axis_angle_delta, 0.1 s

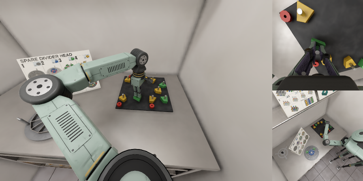R 664 -26 81, 0 0 -100, 87 -49 0, 11. Base. Camera 239 -2 507, 73 -2 -68, -2 -100 0

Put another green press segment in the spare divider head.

position: -1.1 3.1 4.0; rotation: 0.06 0.01 1.00 0.9; gripper: 0.7
base: 0.0 0.0 0.0
